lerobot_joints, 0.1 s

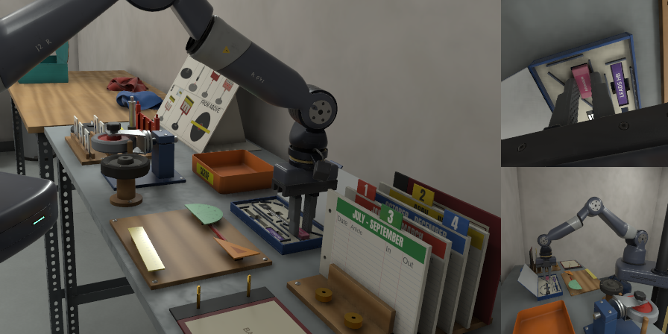R joints -32 66 54 0 60 77, 565 316 21, 0 -1 -100, -71 -70 1, 17. Torso joints 520. Base. Camera 720 -579 426, -26 91 -31, 95 29 5
{"j1.pos": -32.0, "j2.pos": 66.3, "j3.pos": 54.1, "j4.pos": -0.1, "j5.pos": 60.0, "j6.pos": 77.4, "grip.pos": 16, "t1.pos": 520.0, "forward.pos": 0.0, "left.pos": 0.0, "turn_left.pos": 0.0}

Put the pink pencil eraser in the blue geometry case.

{"j1.pos": -32.0, "j2.pos": 66.3, "j3.pos": 54.1, "j4.pos": -0.1, "j5.pos": 60.0, "j6.pos": 77.5, "grip.pos": 29, "t1.pos": 520.0, "forward.pos": -0.1, "left.pos": -0.1, "turn_left.pos": 0.0}
